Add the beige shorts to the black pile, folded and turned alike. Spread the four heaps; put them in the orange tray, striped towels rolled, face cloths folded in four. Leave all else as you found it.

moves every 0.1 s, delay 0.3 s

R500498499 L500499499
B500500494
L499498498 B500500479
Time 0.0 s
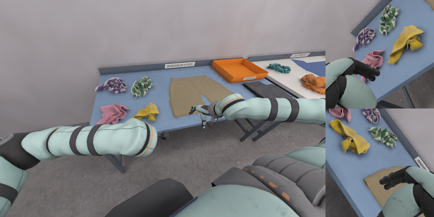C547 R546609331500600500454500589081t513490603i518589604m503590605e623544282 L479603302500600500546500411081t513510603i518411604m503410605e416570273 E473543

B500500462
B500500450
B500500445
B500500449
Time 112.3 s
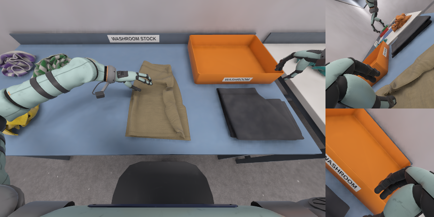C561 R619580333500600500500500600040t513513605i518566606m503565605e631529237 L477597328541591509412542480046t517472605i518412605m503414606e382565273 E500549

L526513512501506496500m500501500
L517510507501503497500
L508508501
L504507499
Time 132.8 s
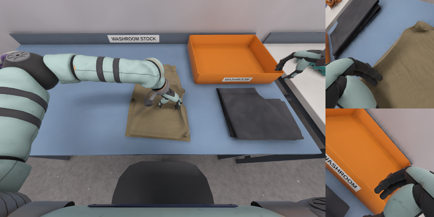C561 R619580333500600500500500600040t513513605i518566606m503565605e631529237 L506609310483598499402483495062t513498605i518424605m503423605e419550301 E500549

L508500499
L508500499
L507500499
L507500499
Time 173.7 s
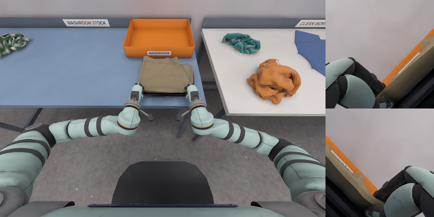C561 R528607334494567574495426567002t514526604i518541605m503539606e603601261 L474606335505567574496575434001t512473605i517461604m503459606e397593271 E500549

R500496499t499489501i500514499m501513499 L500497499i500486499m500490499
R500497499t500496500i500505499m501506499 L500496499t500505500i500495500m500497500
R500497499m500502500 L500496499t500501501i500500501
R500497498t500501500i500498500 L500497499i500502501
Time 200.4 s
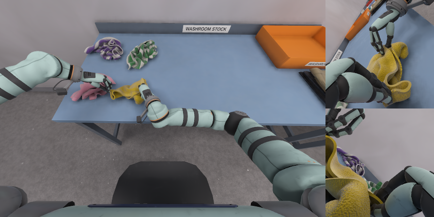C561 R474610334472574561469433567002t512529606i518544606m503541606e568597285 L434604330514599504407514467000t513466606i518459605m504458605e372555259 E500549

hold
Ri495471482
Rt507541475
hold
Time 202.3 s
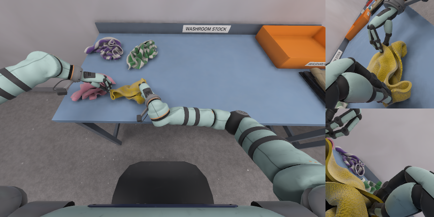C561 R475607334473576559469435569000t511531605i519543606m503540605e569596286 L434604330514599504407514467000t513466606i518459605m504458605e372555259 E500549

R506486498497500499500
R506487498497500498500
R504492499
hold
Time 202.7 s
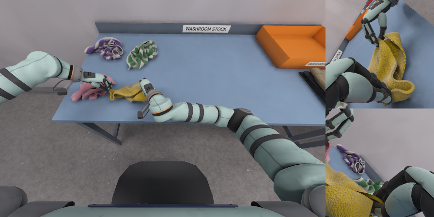C561 R477602333475580555467440572000t511531605i519543606m503540605e570593287 L434604330514599504407514467000t513466606i518459605m504458605e372555259 E500549

hold
R501499499504500502500
R501499498507500504500
R501499498509500504500
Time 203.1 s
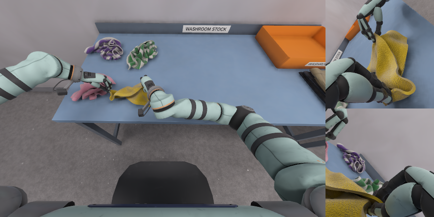C561 R478600333476582553466442574000t511531605i519543606m503540605e571592288 L434604330514599504407514467000t513466606i518459605m504458605e372555259 E500549

R501500499509500504500
R500500499509500504500
R500500499508500504500
R501499499505500503500
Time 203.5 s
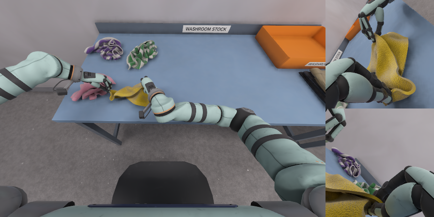C561 R478599333473575560469434569000t511531605i519543606m503540605e572594287 L434604330514599504407514467000t513466606i518459605m504458605e372555259 E500549

hold
hold
hold
Rt506534481i496477487m501492494
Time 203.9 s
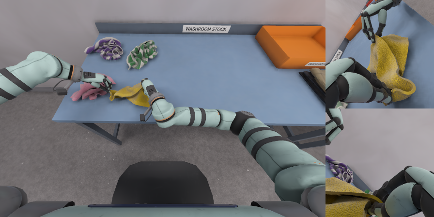C561 R478600333469567567472426561000t511531605i519543606m503540605e573596285 L434604330514599504407514467000t513466606i518459605m504458605e372555259 E500549

Rt503514493i498494496m501504498
Rt501496499i499511500m500513500
Rt501491499i499512499m499514500
Rt501489500i500512499m499514501
Rt501492501i500507500m499507501
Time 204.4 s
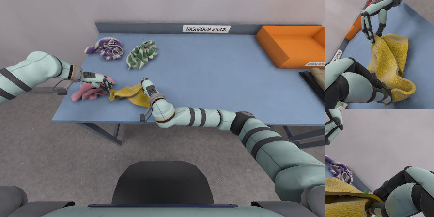C561 R478600334469567568472426561000t512532604i518545606m505543604e573596285 L434604330514599504407514467000t513466606i518459605m504458605e372555259 E500549

Rt500497500i500502500m500502500
Ri500499500m500499500
Rt500501500
hold
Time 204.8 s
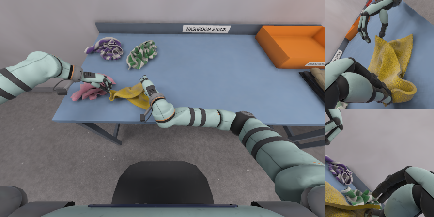C561 R478600334469567568472426561023t513522604i518557605m503557605e573596285 L434604330514599504407514467000t513466606i518459605m504458605e372555259 E500549

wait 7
Rt500504500i500496500m500496500
hold
Rt500504500i500496500m500495500
Rt500504500i500496500m500495500
Rt500504500i500496500m500495500
Rt500504500i500496500m500495500
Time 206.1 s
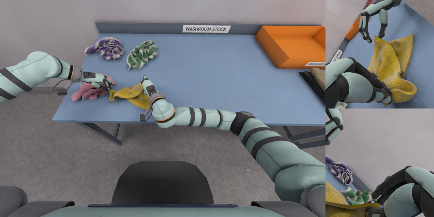C561 R478600334469567568472426561015t513526604i518553605m503552605e573596285 L434604330514599504407514467000t513466606i518459605m504458605e372555259 E500549

Rt500504500i500495500m500495500
Rt500504500i500495500m500495500
Rt500504500i500495500m500495500
Rt500505500i500495500m500495500
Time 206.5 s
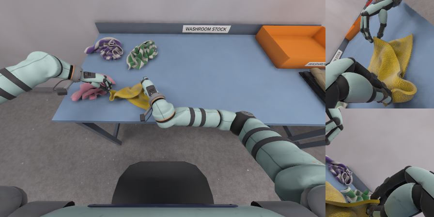C561 R478600334469567568472426561005t513530604i518548605m503547605e573596285 L434604330514599504407514467000t513466606i518459605m504458605e372555259 E500549

Rt500507499i500494499m500494499
Rt500505499i500493498m500494499
Rt501516495i499490497m501494497
Rt503531486i497481491m502489494
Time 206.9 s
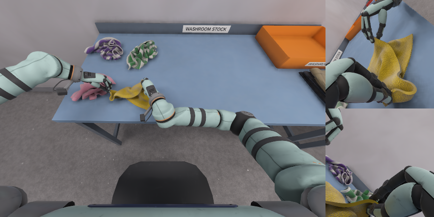C561 R478600334469567568472426561002t513530606i518545606m503543606e573596285 L434604330514599504407514467000t513466606i518459605m504458605e372555259 E500549

Rt505543475i496473485m502484490
Rt505543474i496474484
Ri496474484m502491494
hold
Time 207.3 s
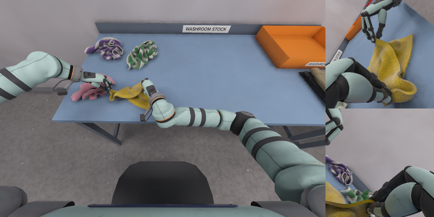C561 R478600334469567568472426561000t513531606i518542605m503541606e573596285 L434604330514599504407514467000t513466606i518459605m504458605e372555259 E500549

hold
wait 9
R506487500497500499500e504491507 L504487500501496500500
R512477502494500497500e508484510 L507476501501492499500
R515473501493500497500e508484509 L509472501500491499500
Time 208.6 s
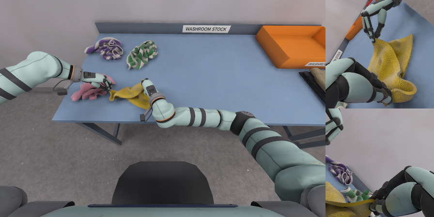C561 R478600334469567568472426561000t512537604i518542606m504534602e573596285 L434604330514599504407514467000t513466606i518459605m504458605e372555259 E500549

R515473501493500497500e507485509 L509472501500491499500
R514474501493500496500e506484510 L508473502501491499500
R513473502493500496500 L508473502501491499500
R514473502492500497500 L508473501500491499500
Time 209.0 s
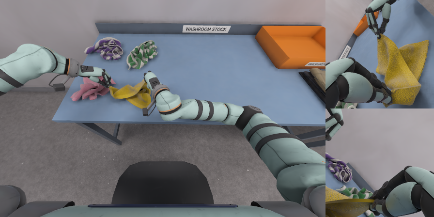C561 R483591334471574561470432567000t512537604i518542606m504534602e576591288 L437594331514599506411515457000t513466606i518460605m504458605e372550259 E500549

R514474501492500497500i496472483 L509473501500491499500
R514473501493500497500 L509472501501491499500
R515474502493501497500 L509472502501492499500
R515476503495501497500e507479507 L511474504501493499500
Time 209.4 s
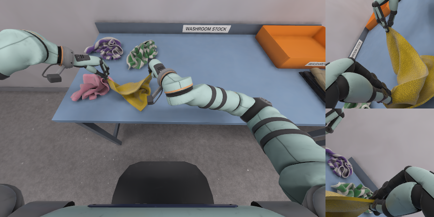C561 R489580335475582552466442574000t512537604i518543606m504534602e578584292 L440583332514599509418517445000t513466606i518460605m504458605e371544258 E500549

R516478504497500498500 L513477506501494499500
R518479505497500499500 L514478506501495499500
R518479506497500499500 L514478506502495499500
R518479506498500499500 L514478507502495499500
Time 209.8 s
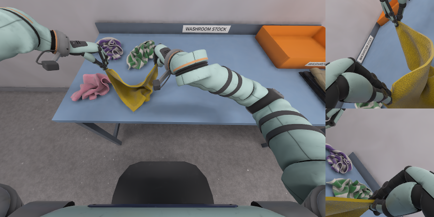C561 R495570336479587545464450579000t512537604i518543606m504534602e580576295 L444572335514598512426518435000t513466606i518460605m504458605e372539260 E500549

R518479505498500499500 L513478506501496499500
R518479505498501499500 L513478506501496499500
R517479505498501499500 L514477506502495499500
R517479505498500499500 L514477506502495498500
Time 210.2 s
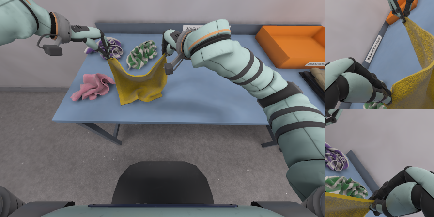C561 R503561339480589541463454581000t512538604i518543606m504534602e586568296 L450563338515598514431521430000t513466606i518460605m504458605e375537265 E500549

R517479505498500499500 L513478506502495499500
R517479505497500499500 L513478507502495499500
R518479506497500499500 L514478507501495499500
R518480505498500499500 L513478506501495499500
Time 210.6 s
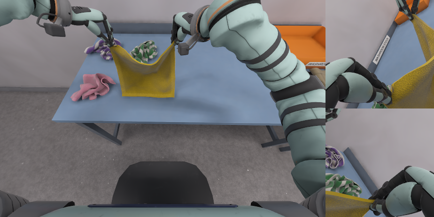C561 R510553342482590539462457582000t512538604i518543606m504534602e590561295 L456553341516597517437523426000t513466606i518460605m504458605e379535270 E500549

R518480505498500499500 L514479506502496499500
R521485505 L518484506502496499500
R525491506500501499500 L522490506502497499500
R527493507500501499500 L524492505502497499500
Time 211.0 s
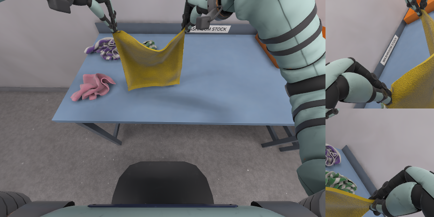C561 R518544345483592535461461584000t512538604i518543606m504534602e594554294 L461544345515597520443525422000t512466606i518460605m504458605e384531276 E500549

R527493506499500499500 L524493505502497498500
R526493506 L523493506502498498500
R526493506 L523493506502498499500
R526493506 L523493505502497499500
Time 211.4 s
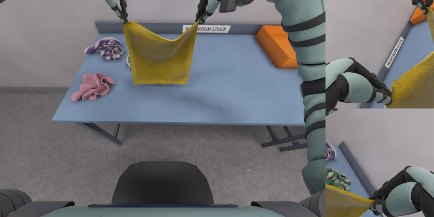C561 R529541348484593534461463584000t512538604i518543606m504534602e600552291 L471540348516596523447528420000t512466606i518461605m504458605e391529283 E500549

R526493506499500499500e507503494 L523492505503497499500
R526493506 L523493505503497499500
R525493506 L523494505502497499500
R525493506 L523493505502498499500
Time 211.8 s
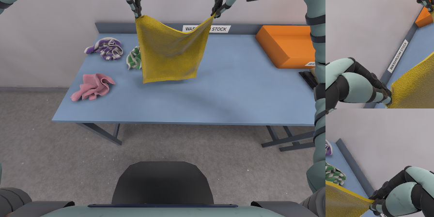C561 R541538351485593533461464585000t512538604i518543606m504534602e606551287 L481538352517595526451531418000t512466606i518461604m504458605e399527289 E500549

R524493505499501500500 L521493505502498499500
R514495502 L512495503
R504497500 L503497500
hold
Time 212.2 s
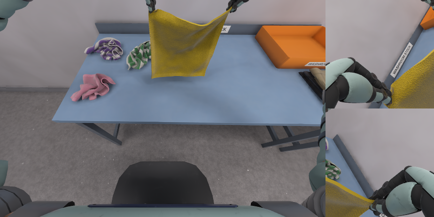C561 R552536354485594532461465585000t512538604i518543606m504534602e609551284 L492535355516594529454533417000t512466606i518461604m504458605e408526294 E500549

hold
hold
hold
hold
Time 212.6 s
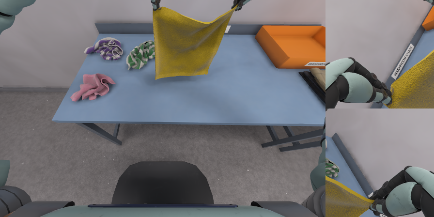C561 R555535355485594531461465585000t512538604i518543606m504534602e610551283 L494535356517594530455534417000t512466606i518461604m504458605e411525295 E500549

R498498498 L498498499
hold
hold
L499499498
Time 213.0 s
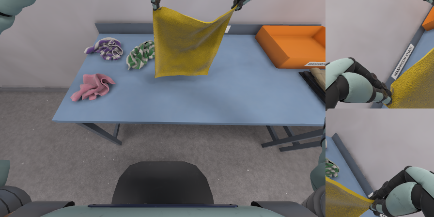C561 R554535355485594531461465585000t512538604i518543606m504534602e610551283 L494535356517594530455534417000t512466606i518461604m504458605e411525295 E500549

hold
hold
hold
hold
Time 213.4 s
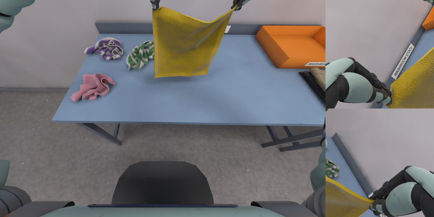C561 R554535355485594531461465585000t512538604i518543606m504534602e610551283 L493535356517594530455534417000t512466606i518461604m504458605e411525295 E500549

hold
hold
hold
hold
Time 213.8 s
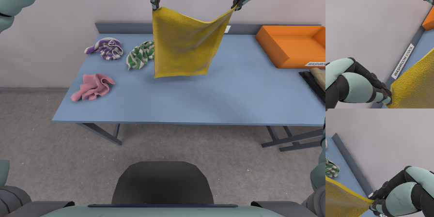C561 R554535355485594531461465585000t512538604i518543606m504534602e610551283 L493535356517594530455534417000t512466606i518461604m504458605e411525295 E500549

hold
hold
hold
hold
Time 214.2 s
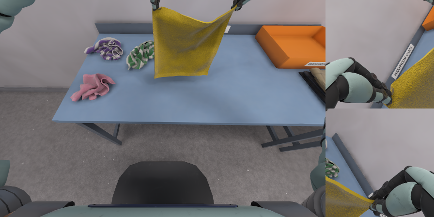C561 R554535355485594531461465585000t512538604i518543606m504534602e610551283 L493535356517594530455534417000t512466606i518461604m504458605e411525295 E500549

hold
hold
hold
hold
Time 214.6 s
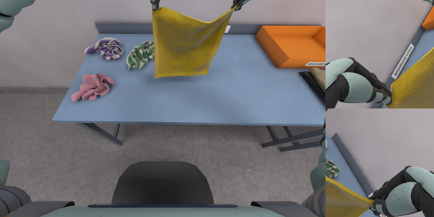C561 R554535355485594531461465585000t512538604i518543606m504534602e610551283 L493535356517594530455534417000t512466606i518461604m504458605e411525295 E500549

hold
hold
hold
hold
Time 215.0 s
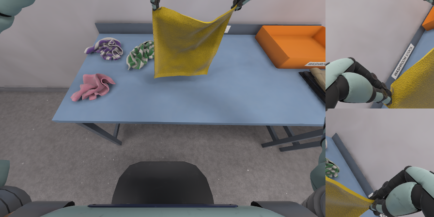C561 R554535355485594531461465585000t512538604i518543606m504534602e610551283 L493535356517594530455534417000t512466606i518461604m504458605e411525295 E500549

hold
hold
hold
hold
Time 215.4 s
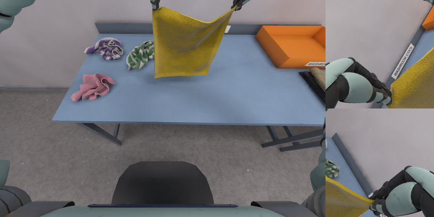C561 R554535355485594531461465585000t512538604i518543606m504534602e610551283 L493535356517594530455534417000t512466606i518461604m504458605e411525295 E500549

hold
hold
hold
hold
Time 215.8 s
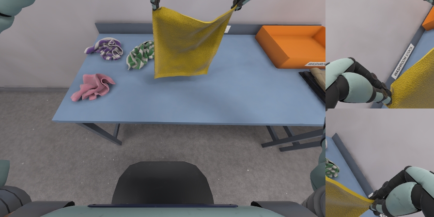C561 R554535355485594531461465585000t512538604i518543606m504534602e610551283 L493535356517594530455534417000t512466606i518461604m504458605e411525295 E500549

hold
R504501507 L503501507500499500500
R508504515 L506504514500498500500
R509506517500501500500 L507506517500498500500
R509505517 L507505517500498500500
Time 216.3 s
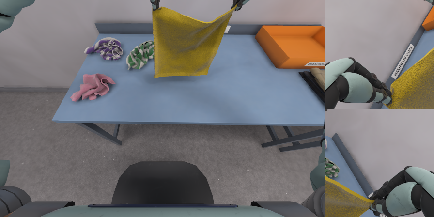C561 R554535355485594531461465585000t512538604i518543606m504534602e610551283 L493535356517594530455534417000t512466606i518461604m504458605e411525295 E500549

R509504517501501499500 L506504517
R509504516501502499500 L506504516501498500500
R508504516 L506505516
R508504516500501500500 L506505516501498499500
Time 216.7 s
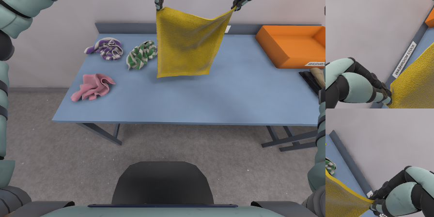C561 R558538362485594531462466586000t512538604i518543606m504534602e608552285 L497538363516594529457533416000t512466606i518461604m504458605e416527298 E500549

R508505516500501500500 L506505516501498499500
R508505516 L506505516501498500500
R509505517 L506505516501498500500
R509504517501502500500 L506504516500498500500
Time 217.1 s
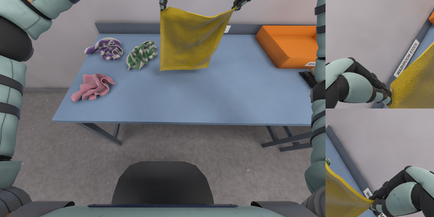C561 R562541371486594531463466586000t512538604i518543606m504534602e605553287 L500540371515594530460534415000t512466606i518461604m504458605e423529300 E500549

R508504516 L507504516500498500500
R508504516 L507504516501498500500
R509504516500501499500 L506505516
R507504514 L505505515501498500500
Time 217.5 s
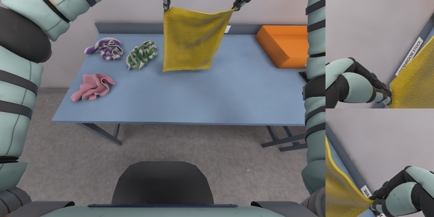C561 R567544379486594532464466587000t512538604i518543606m504534602e602554289 L503543379514594530462533414000t512466606i518461604m504458606e431530302 E500549

R503506506 L503505506
R501506497501501500500 L500506496
R499506492 L498506492e493503500
R498506491 L499506491
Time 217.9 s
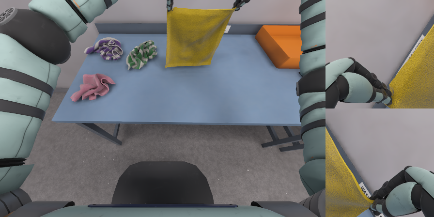C561 R571547386487594531465466587000t512538604i518543606m504534602e598552292 L506546387513594531464533413000t512466606i518461604m504458606e440532303 E500549

R499507492 L499507492
R499507492 L499508492
R499509490501500500500 L499509489501500499500
R499509487 L499509486
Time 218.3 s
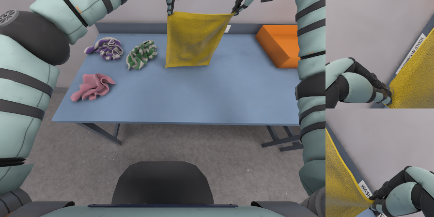C561 R571550385487594532465465587000t512538604i518543606m504534602e600556290 L506550385513594532465534413000t512466606i518461604m504458606e437532303 E500549

R499509485501500500500e506515492 L499509485501500499500
R499510485502500501500 L498510485502500499500
R499510486 L498510485
R499510486501500501500 L498510486501501499500
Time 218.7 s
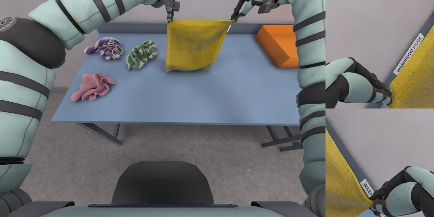C561 R571555381487593533466464587000t512538604i518543606m504534602e604560286 L506554381514594533465535413000t512466606i518461604m504458606e433535303 E500549

R499510486501500501500 L499510486502501499500
R499510486502500500500 L499510485
R499510485502500500500 L499510485501500499500
R499509485501500501500 L499510485502500499500
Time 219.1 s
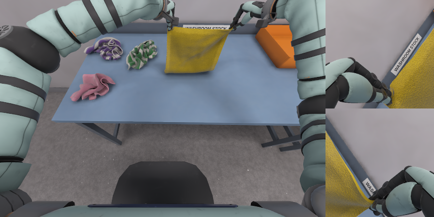C561 R571559376486592536466462586000t512538604i518543606m504534602e608567281 L506559376515593535465538414000t512466606i518461604m504458606e427538302 E500549

R499510486501500501500 L499510486
R499510486502500501500 L499510486501500499500
R499510486 L499510486502500499500e495506499
R498510486501500501500 L499511485
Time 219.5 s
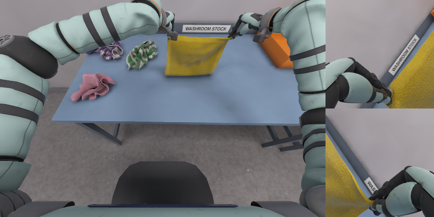C561 R571565369485591538467459585000t512538604i518543606m504534602e612572275 L506564369516591538465541416000t512466606i518461604m504458606e423542302 E500549

R499511486502500501500 L498511485501500499500
R499511486 L499511486502500499500
R499511486501500500500 L499511486
R499511486502500500500 L499511486501500499500
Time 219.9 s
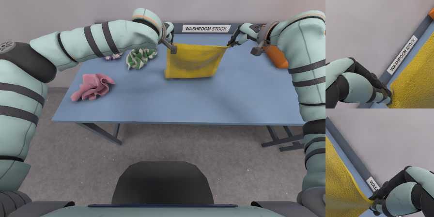C561 R571570363484590541467456584000t512538604i518543606m504534602e615577269 L506570364517590540466543417000t512466606i518461604m504458606e420545301 E500549

R499511486 L499511486502500499500
R499510486501500501500 L499510485
R499511486502500501500 L499511485501500500500
R499511486502500501500e498514486 L499511486502500499500
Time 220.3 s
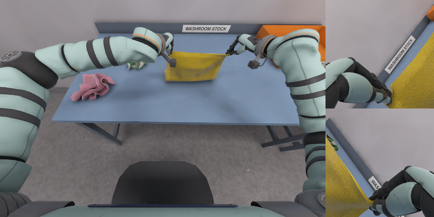C561 R571576357483588544468453582000t512538604i518543606m504534602e617582262 L506575358518589542466546418000t512466606i518461604m504458606e418550300 E500549

R499511486e498514486 L499511486502500499500
R498511486501500501500 L499511486502500499500
R499510486502500501500 L499511486
R499510486 L499511485501500499500e499509498
